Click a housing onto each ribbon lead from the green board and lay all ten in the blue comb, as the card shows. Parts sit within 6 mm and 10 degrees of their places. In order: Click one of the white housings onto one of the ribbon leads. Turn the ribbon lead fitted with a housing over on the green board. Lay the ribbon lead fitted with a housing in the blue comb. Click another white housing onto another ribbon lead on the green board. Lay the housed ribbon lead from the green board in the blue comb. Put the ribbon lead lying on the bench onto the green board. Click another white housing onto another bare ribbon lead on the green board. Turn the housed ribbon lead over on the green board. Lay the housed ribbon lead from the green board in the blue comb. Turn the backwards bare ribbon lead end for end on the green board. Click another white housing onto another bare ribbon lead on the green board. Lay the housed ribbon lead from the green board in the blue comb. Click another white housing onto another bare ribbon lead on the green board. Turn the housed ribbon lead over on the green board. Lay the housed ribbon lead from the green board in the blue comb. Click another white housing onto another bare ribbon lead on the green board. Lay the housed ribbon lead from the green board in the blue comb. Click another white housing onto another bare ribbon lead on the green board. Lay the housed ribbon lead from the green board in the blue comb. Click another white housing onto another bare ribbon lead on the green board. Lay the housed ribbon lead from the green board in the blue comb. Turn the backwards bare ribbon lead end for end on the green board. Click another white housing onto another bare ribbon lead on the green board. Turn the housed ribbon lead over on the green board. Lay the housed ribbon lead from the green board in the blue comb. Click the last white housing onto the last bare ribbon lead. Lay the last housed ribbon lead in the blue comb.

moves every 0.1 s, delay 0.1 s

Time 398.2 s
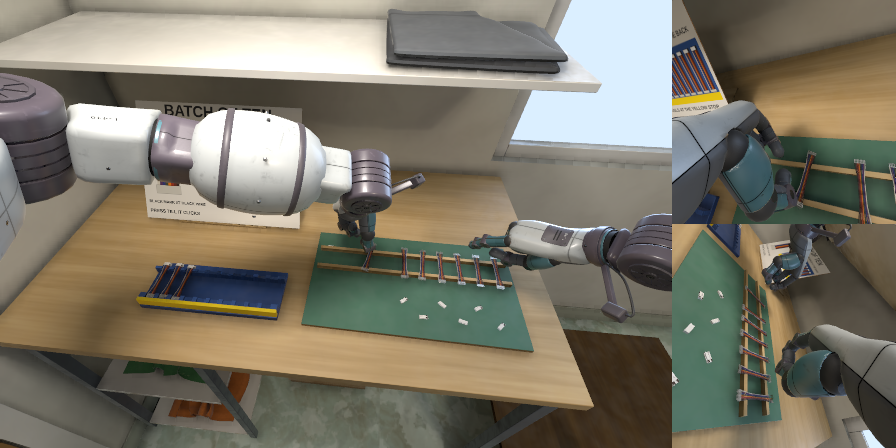C544 R590631358511590542419483557000t544596617i540636649m507550581e666538238 L507638374517597482530477407010t524463633i526420635m509446592e399542326 E500546

L487501508496536494500e470499487
L488501509497536494500e476500489
L488502509498536494500e481502491
L488502508499535495500
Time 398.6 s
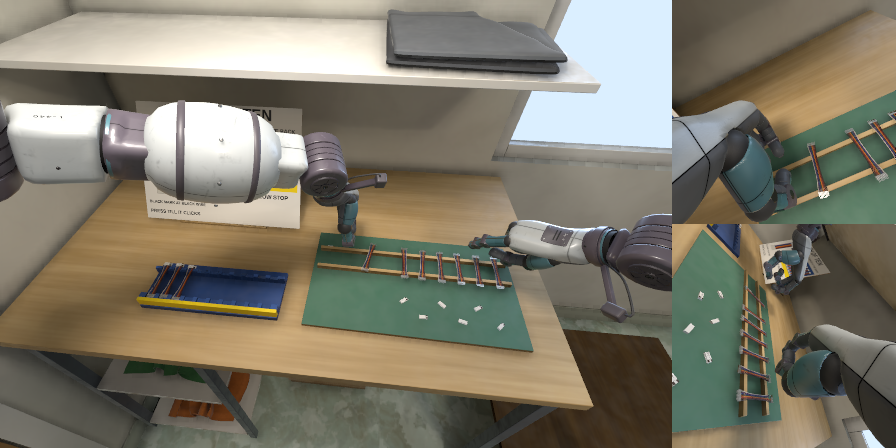C544 R590631358511590542419483557000t544596617i540636649m507550581e666538238 L502638376511595470479473406010t524463633i526420635m509446592e389542322 E500546

L488504507500533495500
L490504507500532494500
L490505507500531494500
L490505507500532493500e497532494
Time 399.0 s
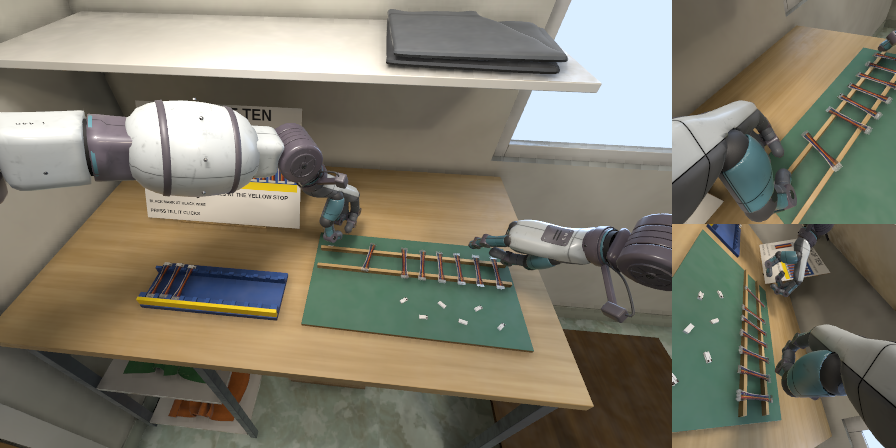C544 R590631358511590542420483557000t544596617i540636649m507550581e666538238 L497639379502594467437476426010t524463633i526420635m509446592e386548320 E500546

L489506506500533492500e501540494
L489509505500534491500
L490510505499534490500
L492511505498532490500
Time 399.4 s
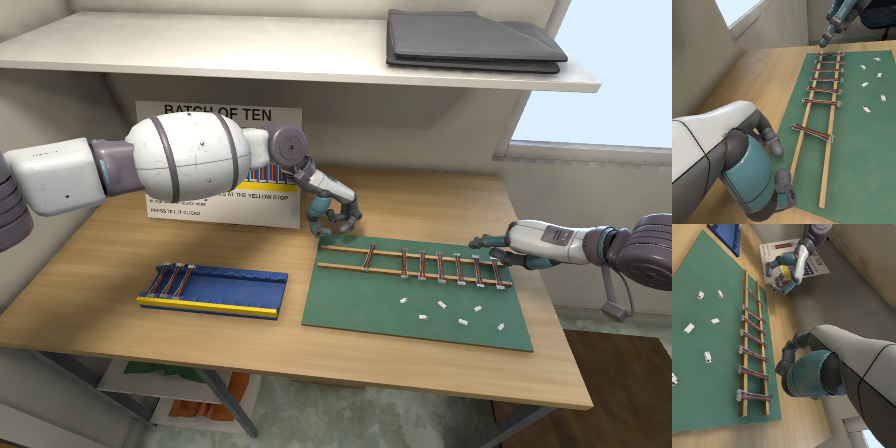C544 R590631358511590542419483557000t544596617i540636649m507550581e666538238 L493642381497595468408485463010t524463633i526420635m509446592e389563319 E500546

L495512504497530490500
L497510503498525490500
L498508501498517489500e518515503
L498504501498508492500
